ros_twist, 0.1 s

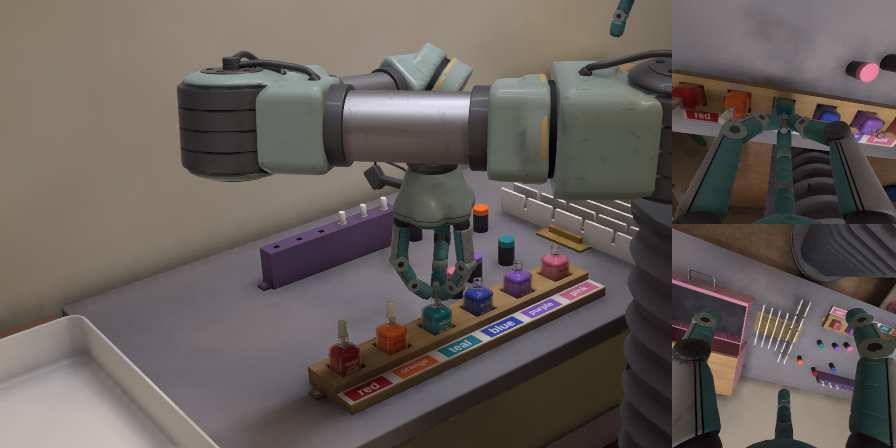R 433 -130 300, 0 0 -100, 0 100 0, 142, tips 0 -82 147, 71 41 147, -71 41 147. L 368 263 75, 0 0 -100, 78 -63 0, 8, tips 0 12 146, 11 -6 146, -10 -6 146. Base. Camera -531 749 616, 85 -34 -41, -40 -91 -6

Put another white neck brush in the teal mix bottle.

right_twist: {linear: {x: 0.000, y: 0.000, z: 0.000}, angular: {x: 0.00, y: 0.00, z: 0.00}}
right_gripper: {position: 0.142}
right_thumb: {thumb_x: 0.000, thumb_y: 0.000, thumb_z: 0.000}
right_index: {index_x: 0.000, index_y: 0.000, index_z: 0.000}
right_middle: {middle_x: 0.000, middle_y: 0.000, middle_z: 0.000}
left_twist: {linear: {x: -0.002, y: 0.003, z: 0.092}, angular: {x: 0.00, y: 0.00, z: 0.00}}
left_gripper: {position: 0.015}
left_thumb: {thumb_x: 0.000, thumb_y: 0.019, thumb_z: 0.001}
left_index: {index_x: 0.007, index_y: -0.013, index_z: -0.001}
left_middle: {middle_x: 0.000, middle_y: 0.000, middle_z: 0.000}
cmd_vel: {linear: {x: 0.000, y: 0.000}, angular: {z: 0.00}}
